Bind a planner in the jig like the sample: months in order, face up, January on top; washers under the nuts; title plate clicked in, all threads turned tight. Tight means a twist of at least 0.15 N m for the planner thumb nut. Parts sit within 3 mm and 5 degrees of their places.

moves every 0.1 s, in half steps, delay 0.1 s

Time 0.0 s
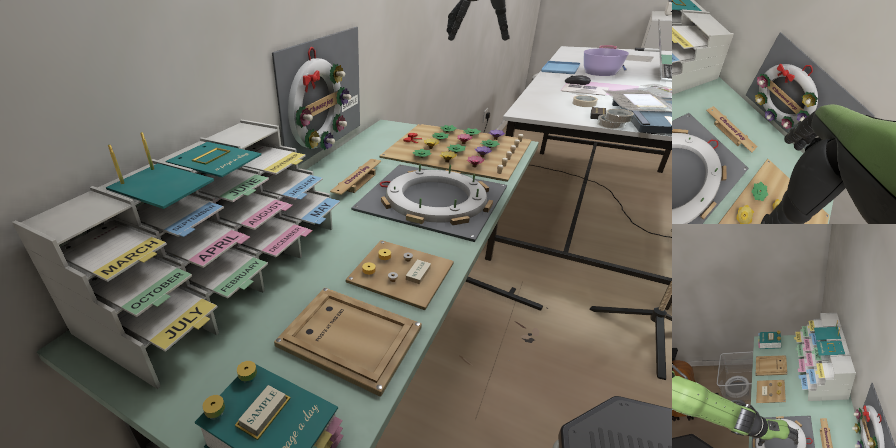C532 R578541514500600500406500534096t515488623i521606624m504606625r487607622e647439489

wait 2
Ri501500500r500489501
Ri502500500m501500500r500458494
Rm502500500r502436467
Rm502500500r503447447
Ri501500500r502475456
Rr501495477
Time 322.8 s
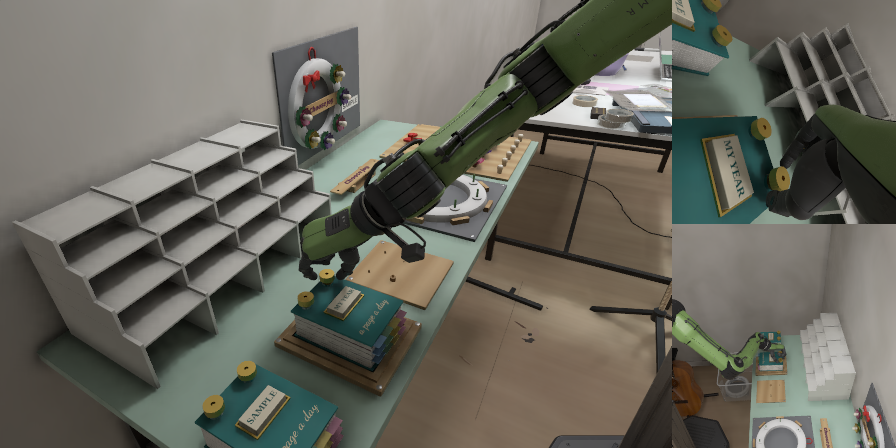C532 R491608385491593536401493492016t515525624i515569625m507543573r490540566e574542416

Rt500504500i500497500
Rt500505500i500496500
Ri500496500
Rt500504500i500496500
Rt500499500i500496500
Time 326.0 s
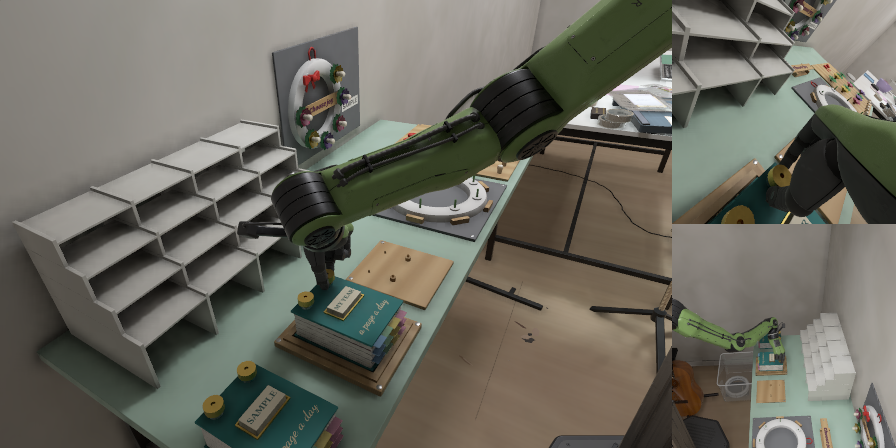C532 R491608385505600504489496599014t516527624i515567625m507545563r490543555e557546385

R499498498501400497500i501501500
R498500497506400498500t499499500m500499503r500499503
R498500494512400492500t499499500m500498507r500499505
R498502494520402487500i499501500m499498507r500499506
R497502492526404485500i499501500m499499507r500499506
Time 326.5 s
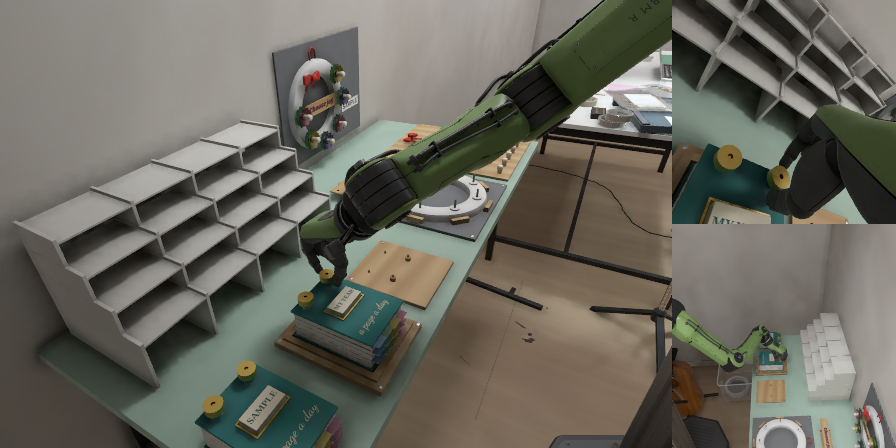C532 R491608385503598520413493548015t515526624i515568625m506543569r490542561e570546406

R499502491529408486500t500499500m500500502r500499505
R503502493524420493500m500500502r500499504
R505504497516438499500m500500502
R503502498508466502500
R502500499503490501500r500500501
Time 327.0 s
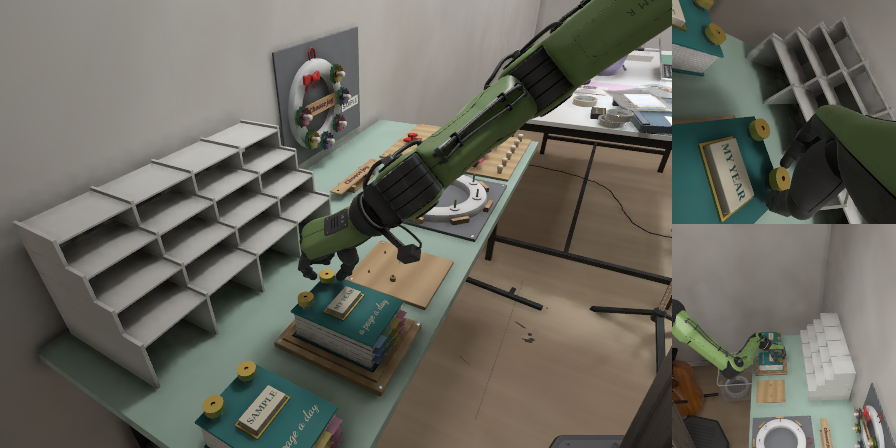C532 R491608385491593535400493493016t515525624i515569625m506542572r490540565e574542416

Rm500501502
hold
Rt500504500i500496500
hold
Rt500504500i500495500
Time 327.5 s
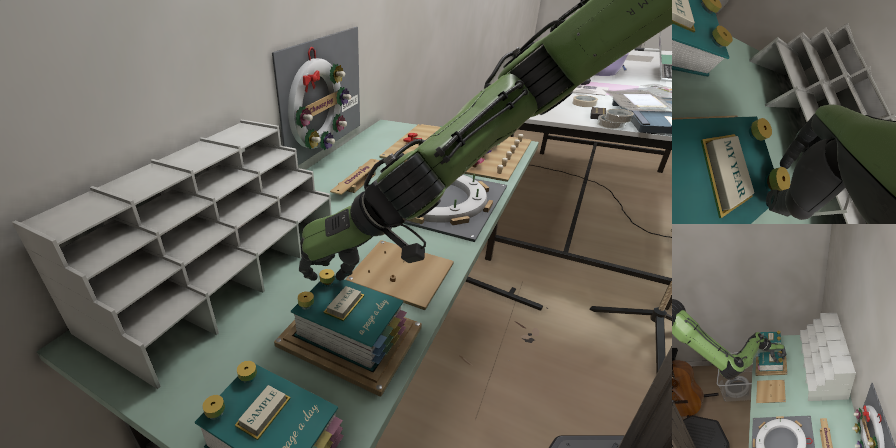C532 R491608385491593535400493493013t515527624i515567625m506543574r490540566e574542416

Rt500504500i501495500
Rt500499500i501495500
Rt500503499i500497499
Rt501508498i501493498m500500498r500500498
Rt501514496i501488496m500500497r500500497
R500500500500504500500
R498500501494522499500i502488496m500500497r500500497
R498500501487546499500m500500497r500500497
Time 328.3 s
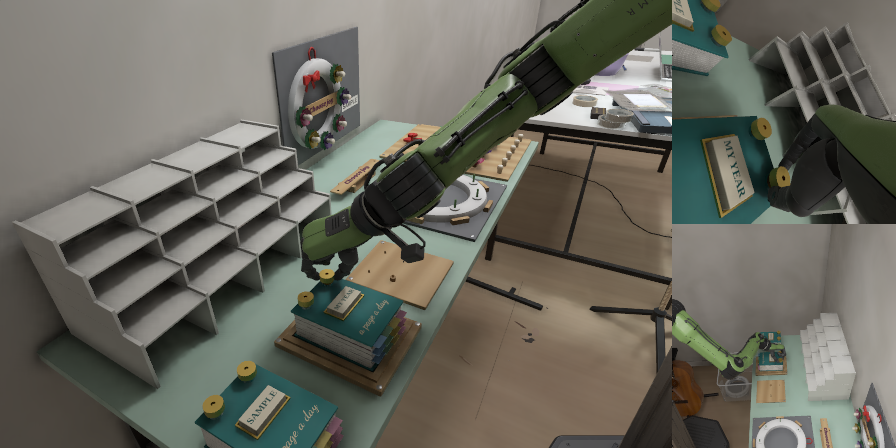C532 R491608385493593535400493497009t515530624i515564625m507544572r490540563e573543415

R498498504479568504500m500500497
R498498504475582509500m500500497r500500497
R499498506474588512500
R502498506477590516500t503512497m500500497r500501497
R503498505483592514500
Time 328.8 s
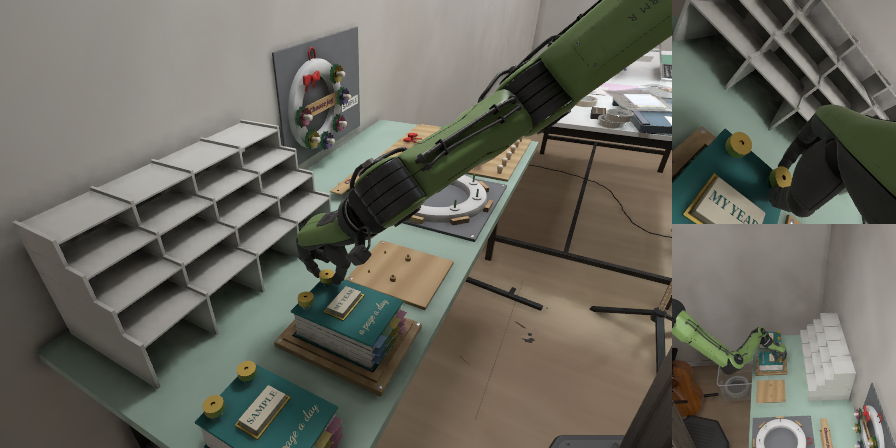C532 R491608385503599512429494570009t514530624i516564625m507544567r490541559e568547403

R502500503490592507500m500500497r500501498
R501500502494594502500
R502500499498594501500m500501498r500501498
R504500499502594506500
R504500499506590513500
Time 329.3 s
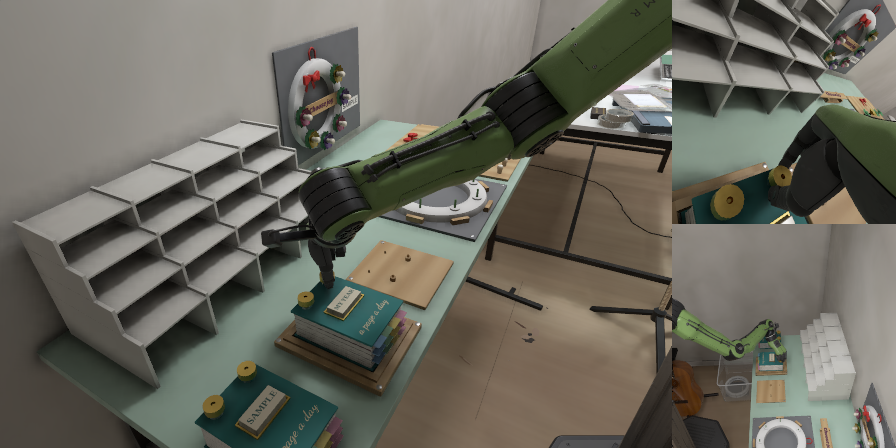C532 R491608385504600504502496600009t515530624i516564625m507544564r490542556e555545382

R504500499509574518500
R503500498511554519500
R503500498506530513500
hold
hold
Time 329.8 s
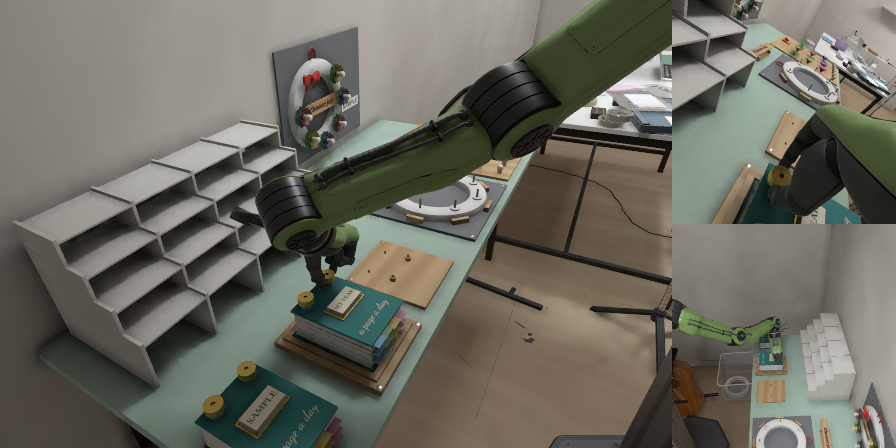C532 R491608385494599510552494585009t516530624i516564625m507545563r490542556e549541374

R500500500498494497500t501509498i501490498m500500499r500501500
R501500502497482492500t500503499i500497499m500500499r500501500
R499500503492450484500t500499500i500501500m500500501r500499500
R499500503490420478500t499498500i500502500m500500501r500499500
R499498503493404483500t499497500i500502500
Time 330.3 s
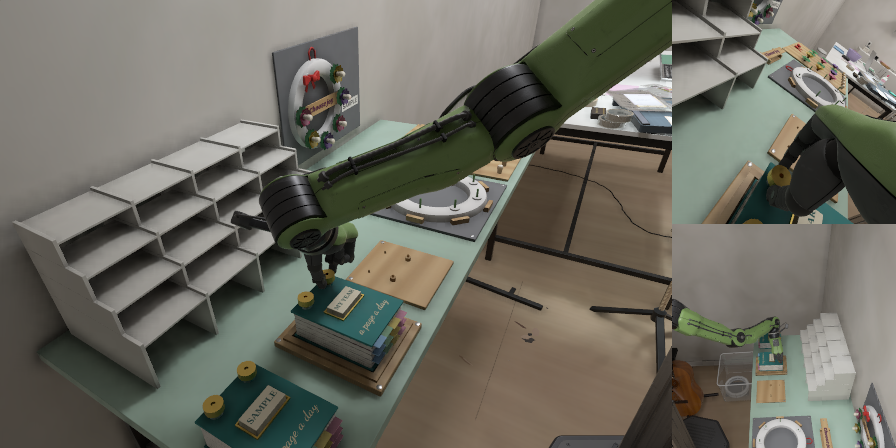C532 R491608385501600505527495596011t517529624i515566625m507545563r490543556e554544381

R498498501497400492500
R499500498501398497500
R498500497505398497500t500499500r500500501
R498500494512402492500i500501500m500499505r500499505
R497500492520402487500t500499500m500500506r500498506
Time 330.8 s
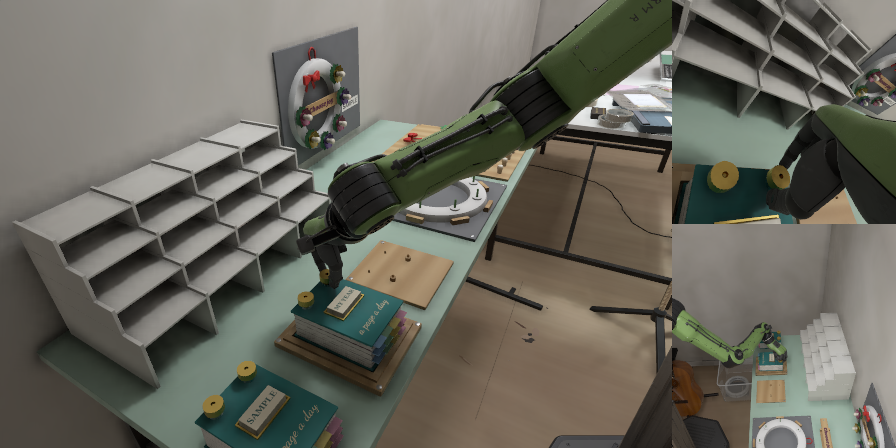C532 R491608385503599512429494571015t516526624i515567625m507544565r490542557e568547403

R497502492526404485500i500501500m500500506r500498506
R500504493529408486500m500500502r500499506
R503502493524422493500m500500502
R504502495516438499500m499500502
R503502498508466502500
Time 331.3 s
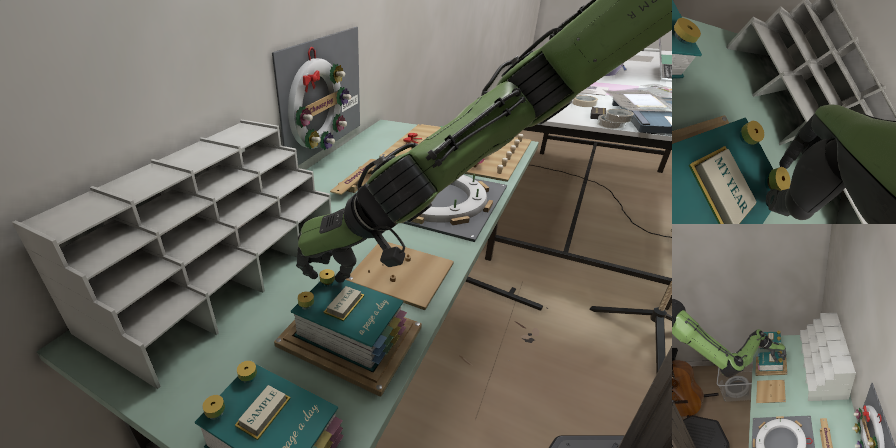C532 R491608385495594534400494503016t516526624i515568625m507544570r490540565e573543415

R502502499503490501500m500500502r500500501
Rm500500502
Rm500500502
Rm500500502
R501500502
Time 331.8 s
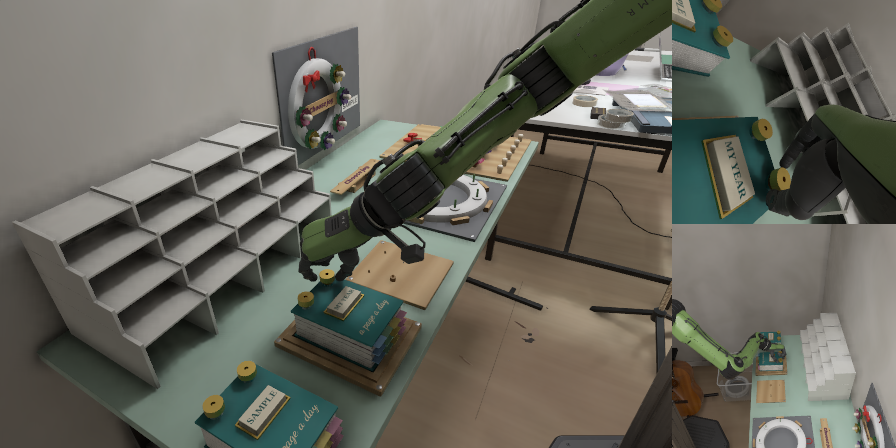C532 R491608385491593535400493493016t516525624i515569625m506544573r490540566e574542416

R501500502500500500500
R501500502
R501500502
hold
hold
hold
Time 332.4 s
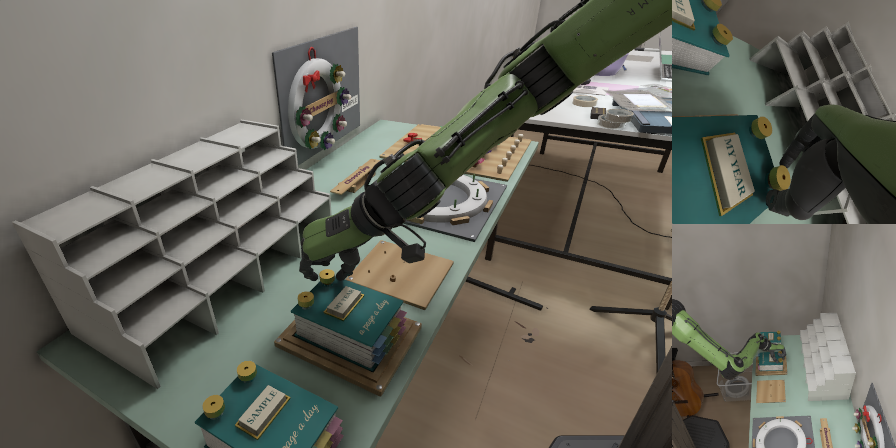C532 R491608385491593536400493493016t516526624i515569625m506544574r490540566e574542416

Rt500504500i500496500
hold
Ri500496500
Rt499503500i500496500
Rt500501500i500498500
Rt500506498i501493498m500500499r500500498
Rt501511497i502489496m500500497r500500497
Rt501512497i502488496
R500500500497512499500t501512497m500500497r500500497
R500500500492534498500i501489497m500500497r500500497
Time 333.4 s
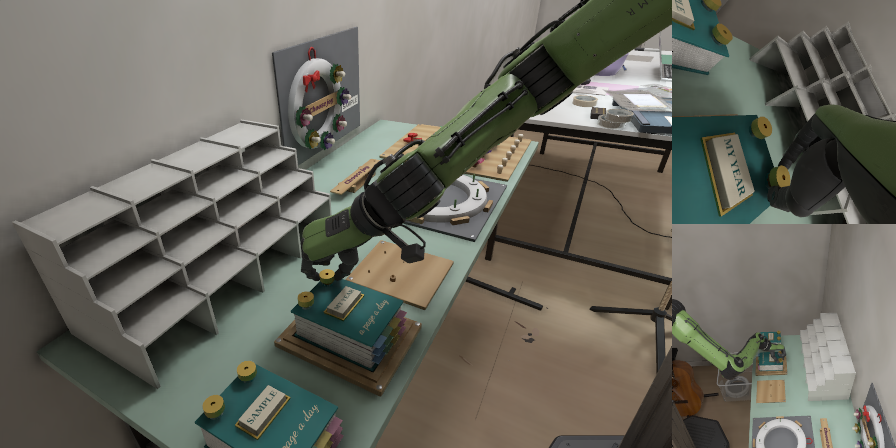C532 R491608385492593535400493494009t516530624i516564625m506544572r490540563e574543415

R498498501484558501500m500500497
R498498504476576507500m500500497r500500497
R500498507473586513500
R502498506474588515500m500500497r500501497
R502498506480590513500
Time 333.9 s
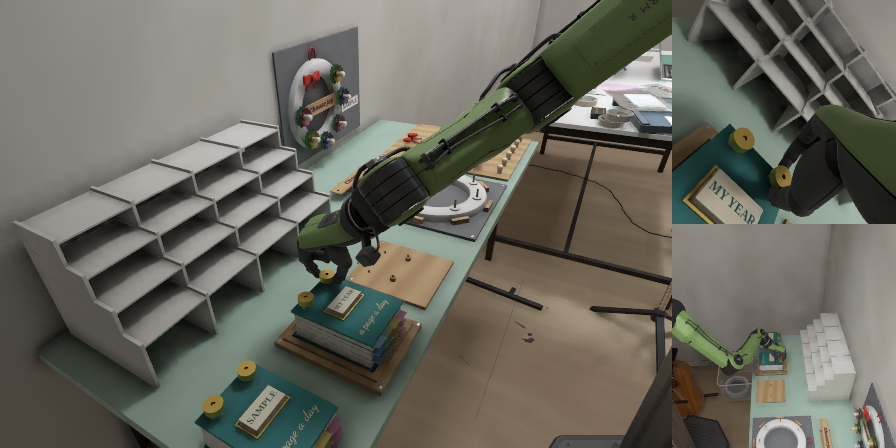C532 R491608385503599516418493557009t515530624i516564625m507544568r490540559e569547405

R502498503487592509500
R501498502493594504500t502511497m500500497r500501498
R501500502498594501500
R503500501501594504500
R503498501505592511500t502511497m500501499r500502499
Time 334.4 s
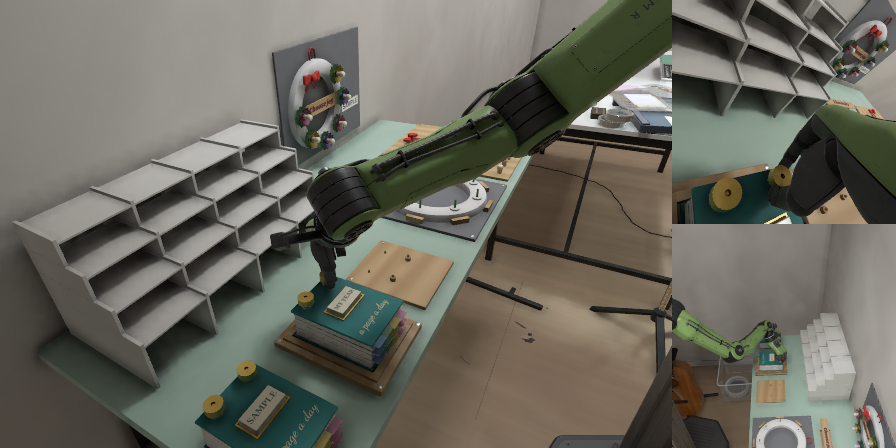C532 R491608385504600504502496600009t515530624i516564625m507544563r490542556e557546384

R504500499508582516500
R504500499511566519500
R503500501508542516500
R503500501504518509500
hold
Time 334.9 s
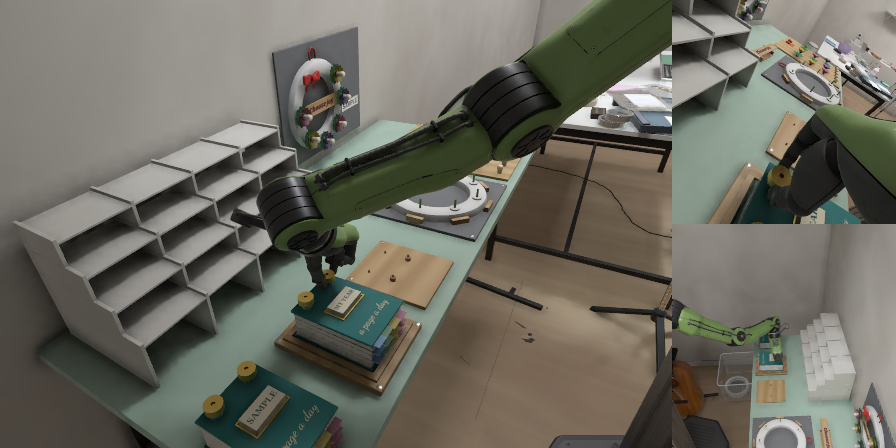C532 R491608385494599510551494586010t515530624i516564625m507545563r490544555e550541374

R501500502500500500500
hold
hold
R501500502498494497500t501506499i500495499
R501500502496482491500t500499500i500499500
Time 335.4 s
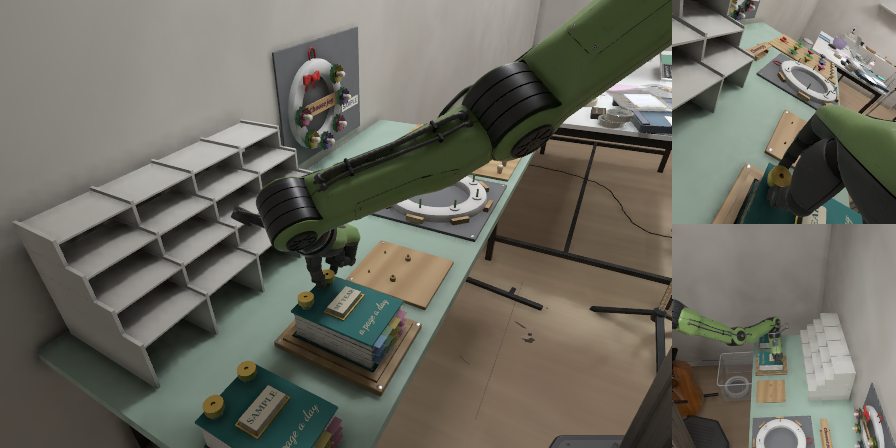C532 R491608385494599510551494586010t515529624i516564625m507545563r490544555e550541374

R499498503492452484500t500499500i500502500
R498498504490420478500t499498500i500503500
R499500503493404483500t499498500
R500500500497400492500
R501500497501398497500
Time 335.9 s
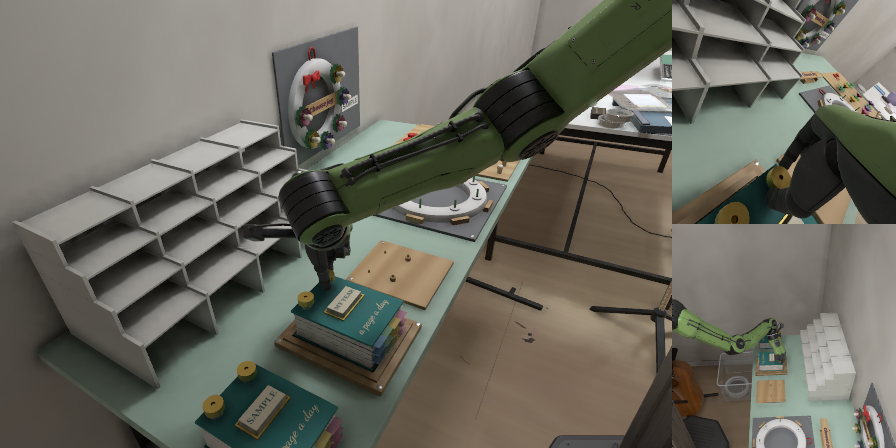C532 R492608386505600505480496598015t515526624i515567625m507545563r490544555e561547390

R498498497505398497500m500500501r500499501
R498500494512402492500i500501500m500499505r500498505
R497502492518404488500t500499500m500499506r500497506
R497502492526404485500i500501500m500500506r500498508
R500502493529408486500i500501500m500500502
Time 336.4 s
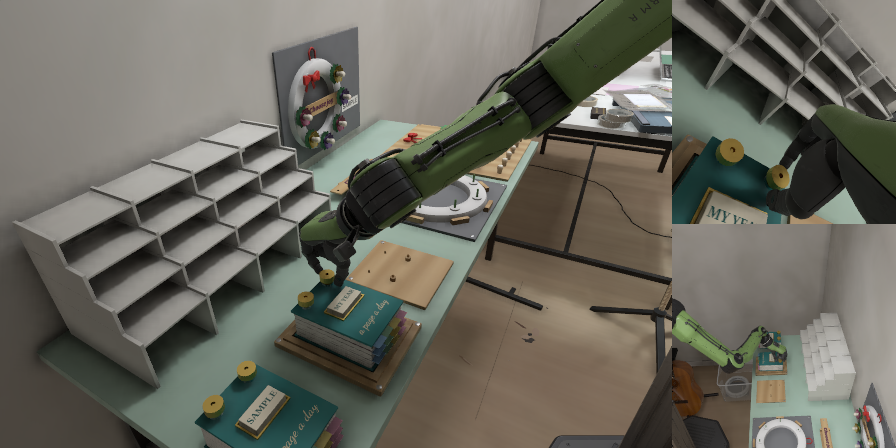C532 R491608385503597523408493540016t515525624i515568625m507544568r490541561e571546409

R503502493524420493500m500500502r500500504
R504502495518438498500m500500502r500500502
R503502498510466501500
Rm499500502
Rm499500502
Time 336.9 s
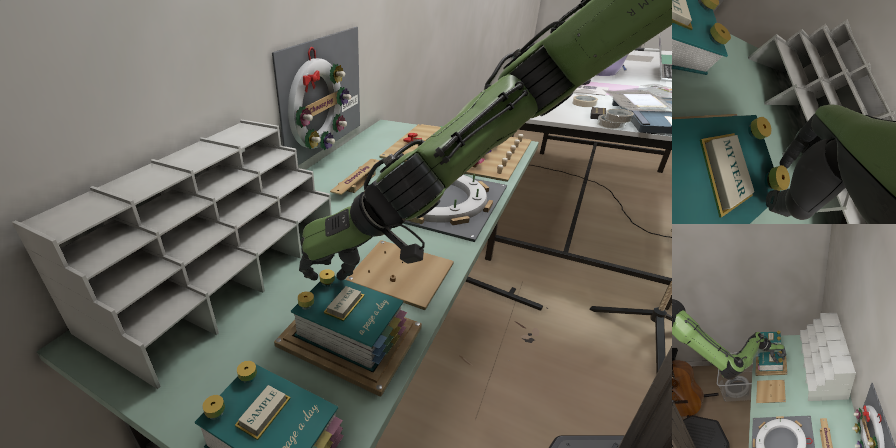C532 R491608385491593536400494493017t515525624i515569625m507544571r490540566e574542416

Rm500500502
Rm500500502
R501500502500500500500m500500502
Rt500505500i500496500
R500500500
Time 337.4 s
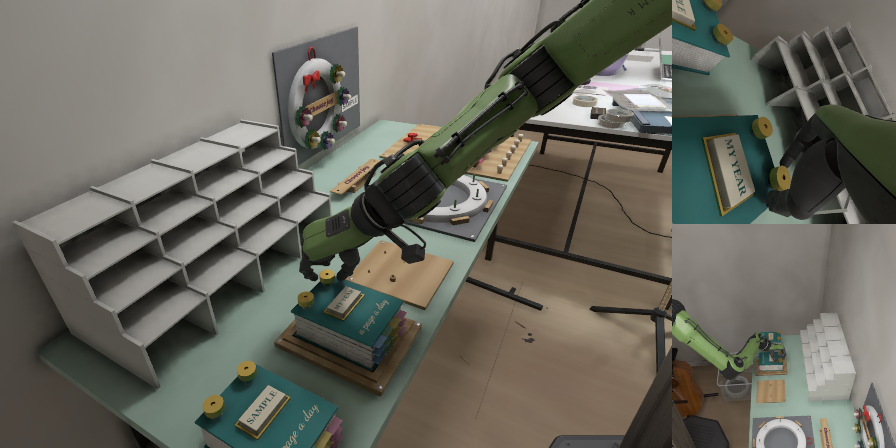C532 R491608385491593536400494493016t515525624i515569625m506544574r490540566e574542416

Rt500505500i500496500
Rt500504500i500495500
Rt500501500i500499500
Rt500505499i500495499m500500499
Rt501510497i501490497m500500497r500500497
Rt501513496i502487496
R500500500496512501500m500500497r500500497
R498498501490534499500t501513496i502487496m500500497r500500497
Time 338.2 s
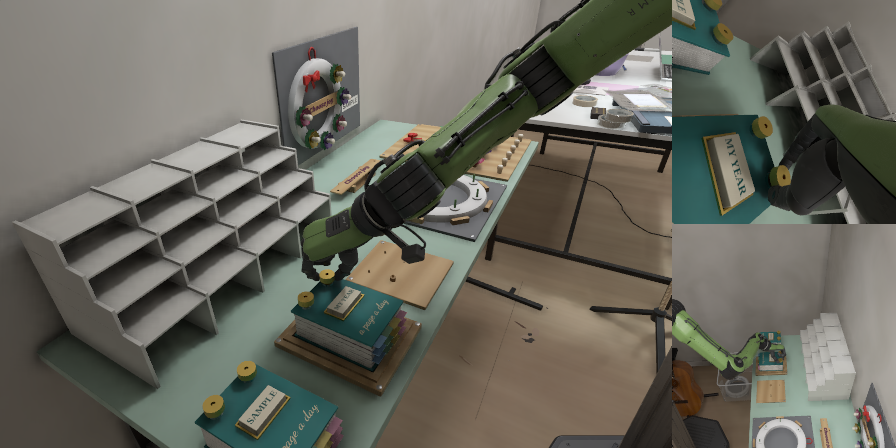C532 R491608385492593535400494494009t515530624i515564625m506544571r490540563e574543415

R497498502484558501500m500500497
R498498504477576506500m500500497r500500497
R499498506473586511500m500500497r500501497
R502498506474588515500
R502498506480590513500t503513497m500500497r500501497
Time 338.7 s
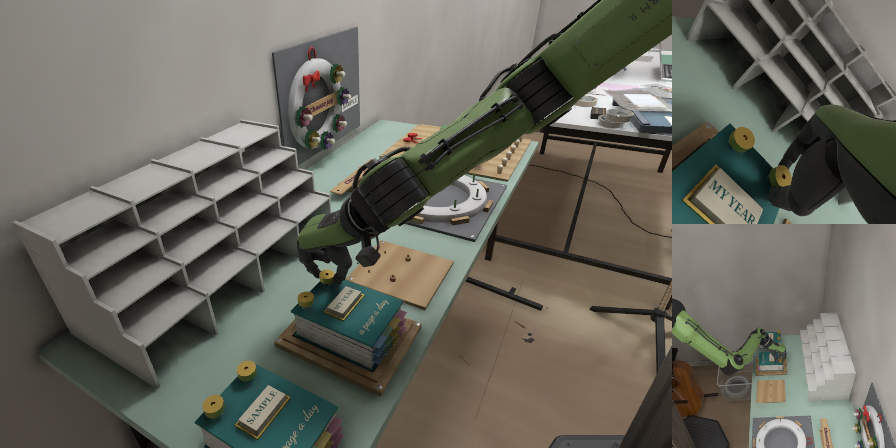C532 R491608385504599517418493557009t514530624i515564625m506544567r490541559e569547405

R502498503487592509500
R501498502493594504500m500500497r500501498
R501500502497594502500
R503498501501594504500
R503498501505592511500
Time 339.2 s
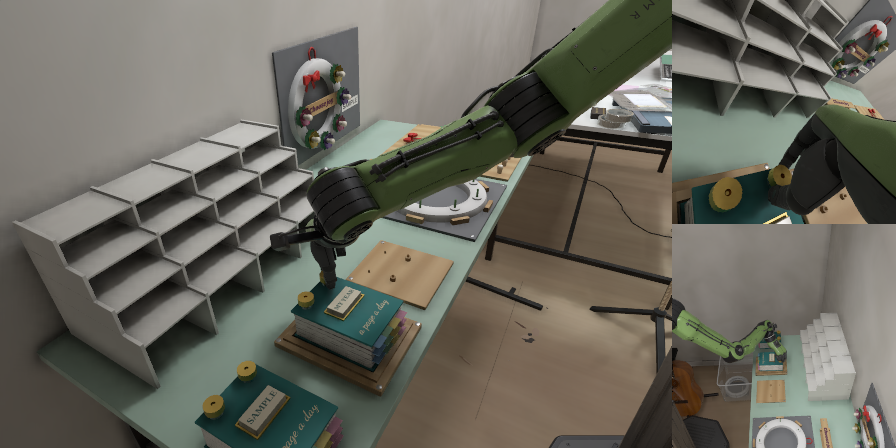C532 R491608385504600504502496600009t515530624i515564625m506544563r490542556e557546384

R503500501508582516500
R504500499511564519500
R504500499508542516500
R503500501504518509500
R501500502501504502500
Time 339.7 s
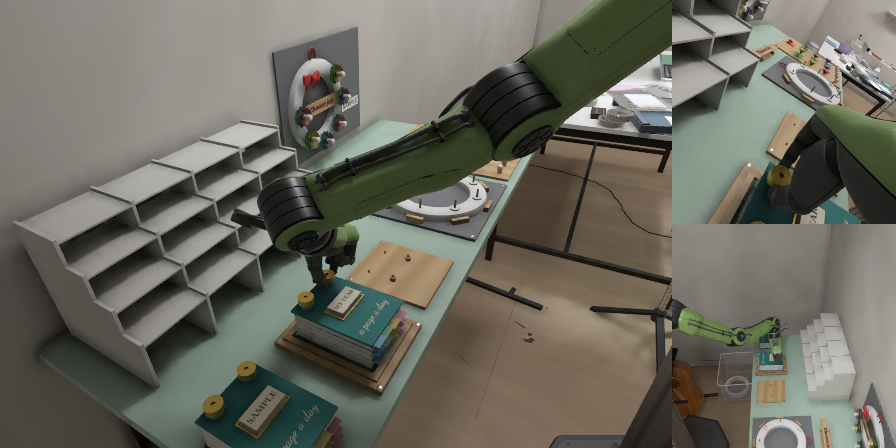C532 R491608385494599510551494586009t515530624i515564625m506544563r490542556e550541374

hold
hold
R501500502499494498500t501507498i501494498
R499500503497482492500t500501500i500500501
R499498503492452484500t500498500i500502500
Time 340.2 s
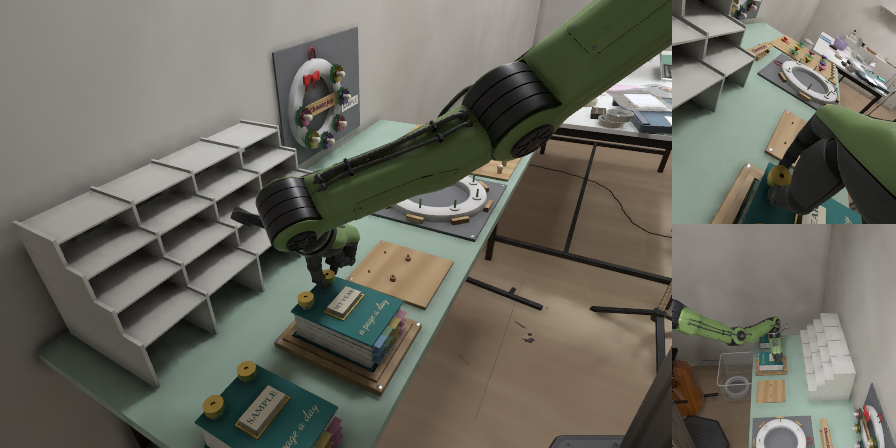C532 R491608385495599509548494587010t515529625i515564625m506544563r490542556e550541375

R498498504490420478500t500498500i500503500
R499500503493404483500t499497500i500503500
R500500500497400492500t500498500i500502500
R501500497501398497500i500501500
R499498496505400497500t500498500m500500502r500499502
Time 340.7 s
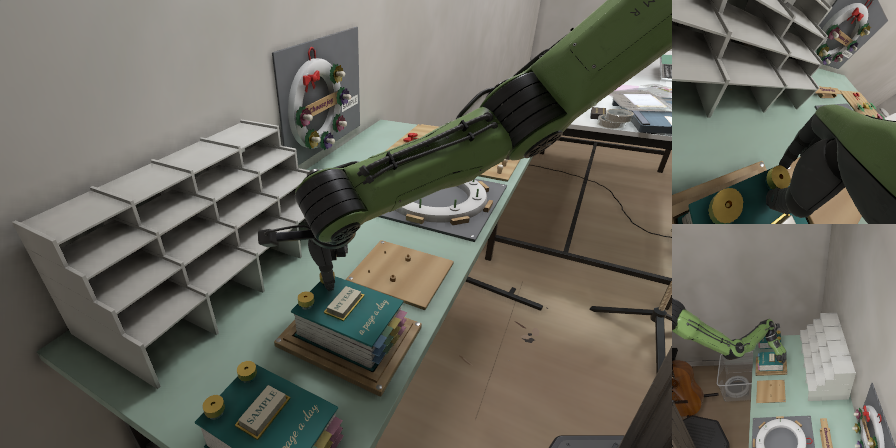C532 R491608386504600506461496592015t515526625i515568625m506544563r490542556e564548395

R498500494512402492500m500500506r500499505
R497502495520402487500t500499500i500501500m500500507r500498507
R498502494526404485500m500500506r500498506
R502502492529408486500m500500502r500499505
R503502493524420493500m500500502
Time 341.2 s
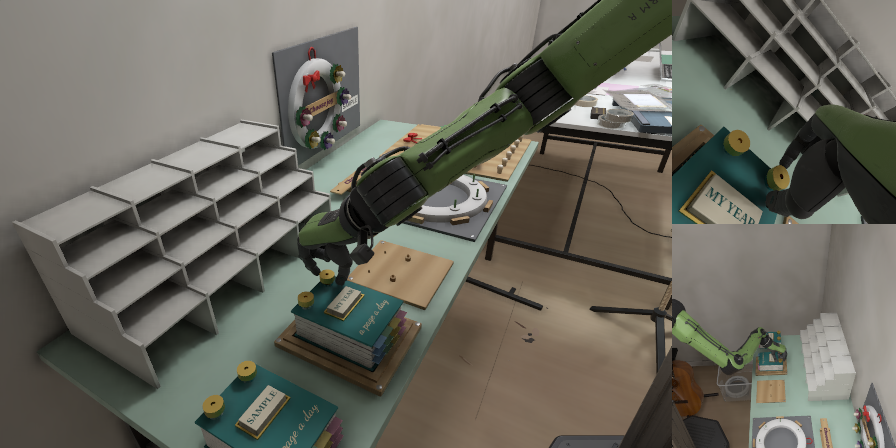C532 R491608385502597526405493531017t515524625i515569625m506544570r490540563e572545411

R502502496516438499500m500500502
R503502498510466501500r500500501
R502502499m500500502
R499502498500500500500m500500502
hold
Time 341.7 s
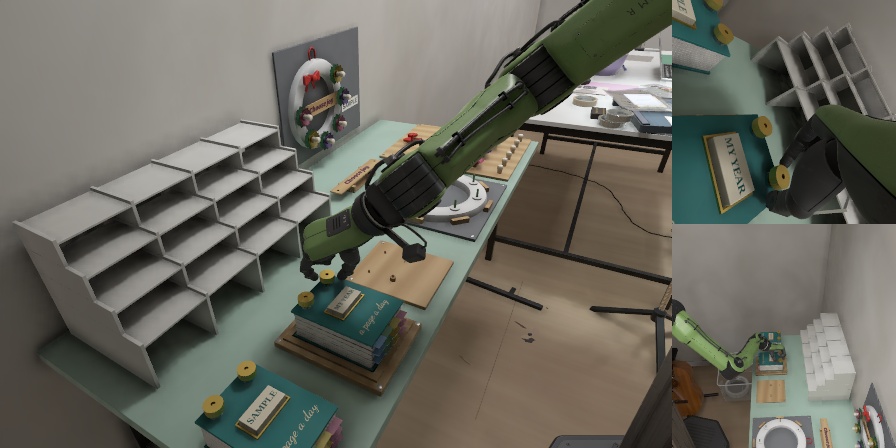C532 R491608385491593536400494493017t515524625i515569625m506543573r490540566e574542416

Rt500506500i500496500
hold
Rt500506500i500496500
Rt500501500i500495500
Rt500502499i500499500
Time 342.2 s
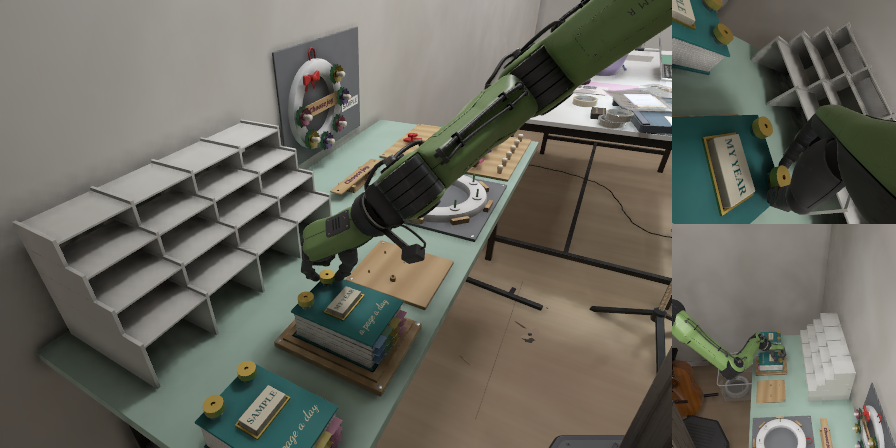C532 R491608385491593536400494493011t515528625i515565626m507543574r490540566e574542416

Rt500507498i500495499
Rt501513497i501491497m500500497r500500497
Rt501515496i502488496
R500498500498504501500m500500497r500500497
R498498501494522499500t501514496i502488497m500500497r500500497
R498498501488546501500m500500497
R497498502479568504500m500500497r500500497
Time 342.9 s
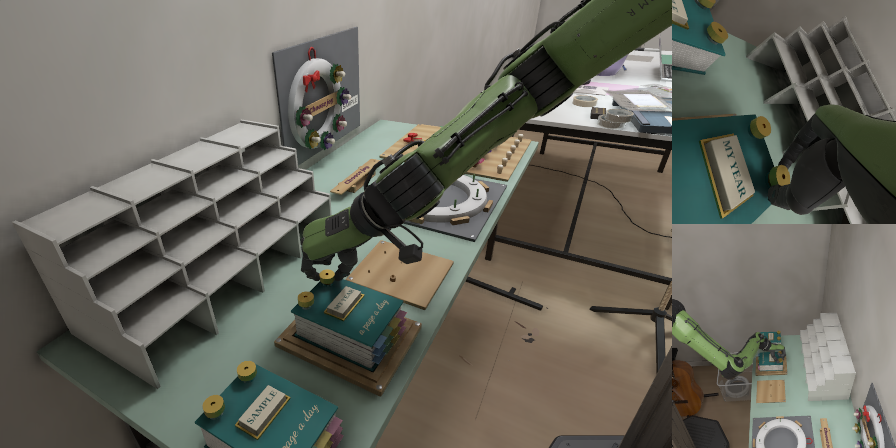C532 R491608385496594533400494505009t515530624i516564625m507544570r490540562e573544413

R498498504475582509500m500500497r500501497
R500496507474588512500
R502498506477590516500t503514496m500500497r500501498
R502498506484592513500
R502498503490592507500m500500497r500501498
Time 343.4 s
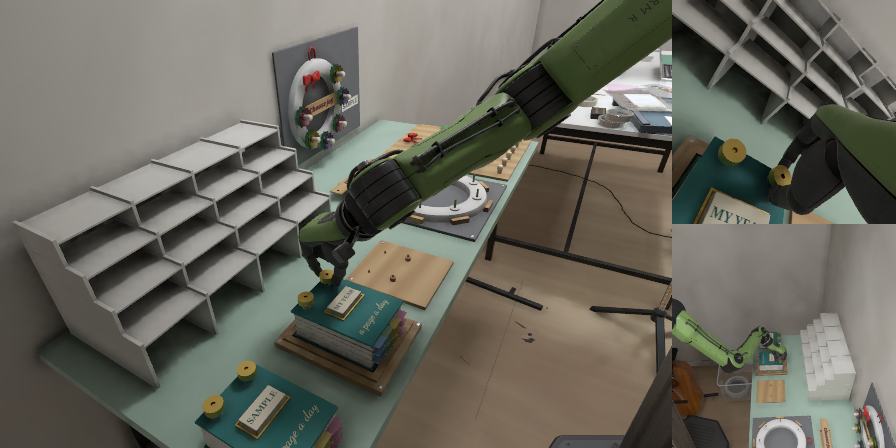C532 R491608385503600509443495582009t515530624i516564625m507544565r490541558e567548400

R501500502495594503500
R501500502499594503500
R503498501503592508500i501488496m500501499r500501499
R503498501506588513500
R504500499509574518500
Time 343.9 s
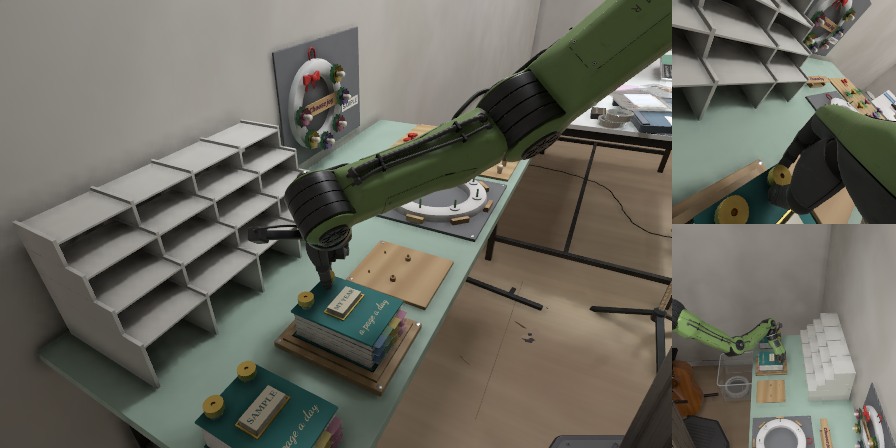C532 R491608385501600505527495596009t515530624i516564625m507544563r490543556e553543379

R504500499511556519500
R503500501506530513500
hold
hold
R501498502499494496500t501511497i501491497
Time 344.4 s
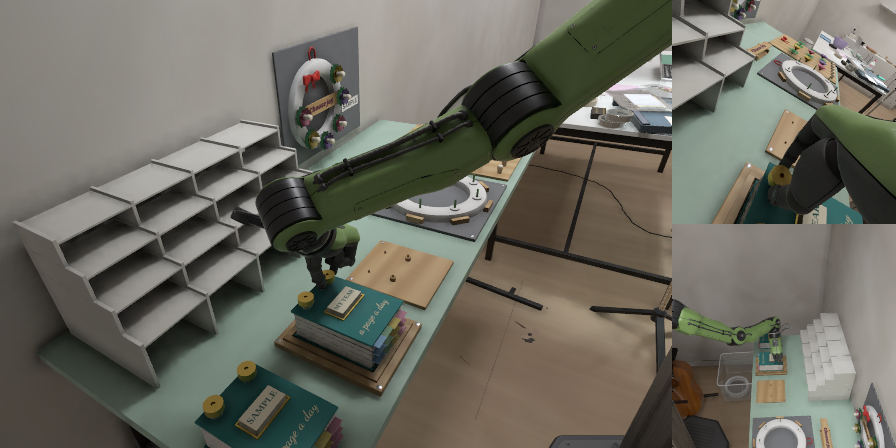C532 R491608385494599510551494586009t515530624i515564625m507545563r490543556e550541374

R502498503497482492500t500504499i500497499
R501500504492452484500t500499500i500501500
R499498503490420478500t499498500i500503500
R499498503493404483500t499497500i500504500
R500498500497398492500
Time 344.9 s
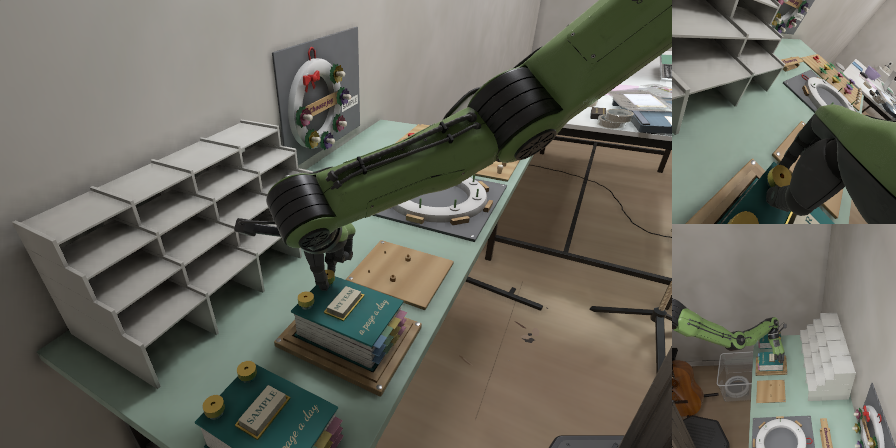C532 R491608385504600504509495600013t515528625i515566625m507545563r490543556e557546385

R499500498501398497500i500501500
R499500498505400497500t500498499m500500501r500500501
R499500496512400492500t500498500m500499506r500499505
R497502492520402487500t500499500m500498507r500497506
R497502492526404485500i500501500m500498508r500497507
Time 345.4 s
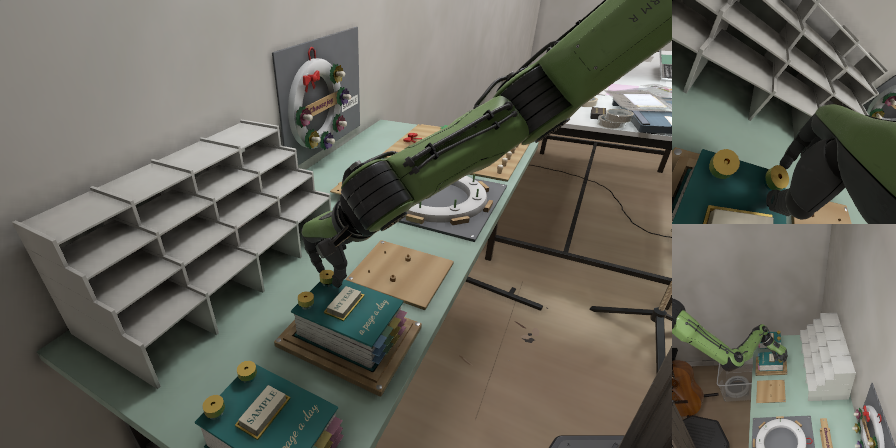C532 R491608386503598517417493556016t515524624i515568625m507543567r490541560e570546406

R500504493529408486500m500500502r500499505
R503502493524422493500m500500502r500500504
R504502495516438499500m500500502
R503502498510464501500
Rm499500502r500500501
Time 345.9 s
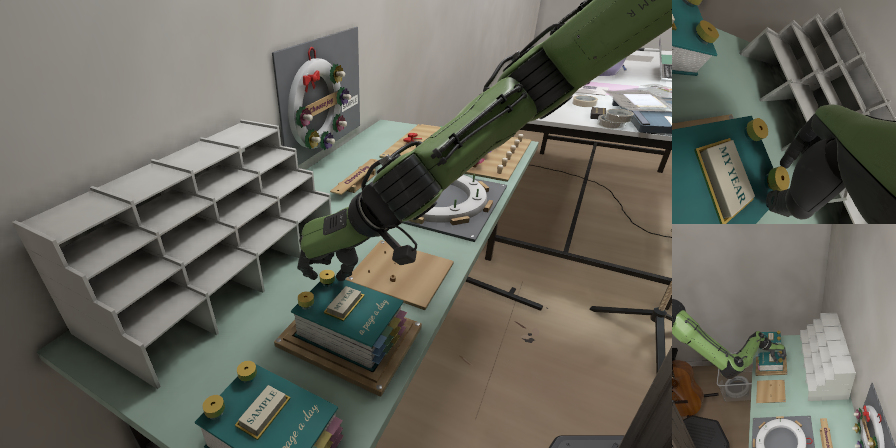C532 R491608385492593535400493494016t515525625i515569625m507542572r490540565e574542416

Rm499501502
hold
hold
hold
Rt500506500i500497501
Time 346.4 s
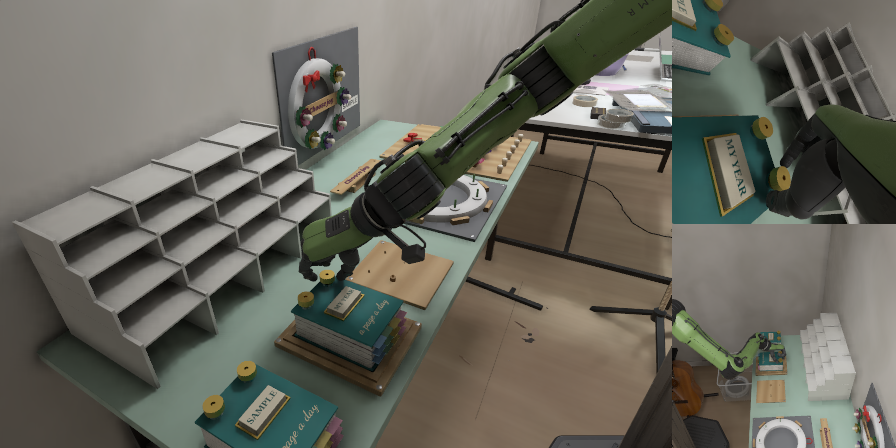C532 R491608385491593536400494493016t515525625i515569625m506543574r490540566e574542416

hold
Ri500496500
Rt500500499i500493500
Ri500493500
Rt500502499i500498499
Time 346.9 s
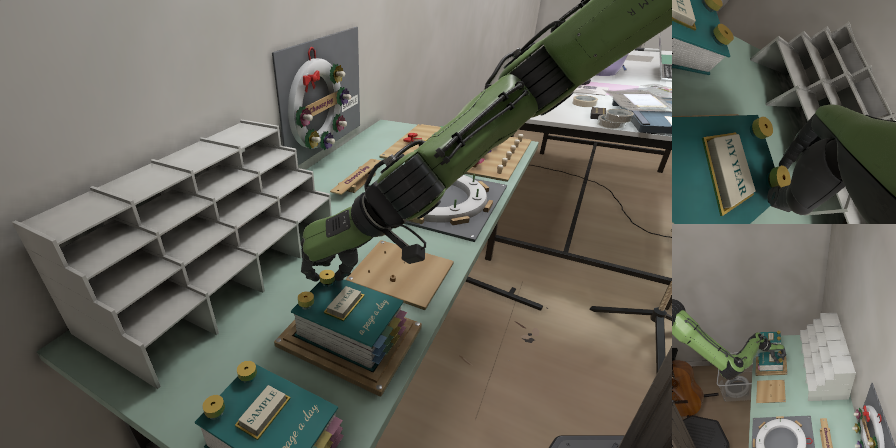C532 R491608385491593535400493493011t515528624i515565626m506543574r490540566e574542416

Rt501508499i501495498r500500499
Rt501513497i501491496m500500497r500500497
Rt502515496i502488496
Rt501514496r500500497
R500498500497512499500t501513497m500500497r500500497
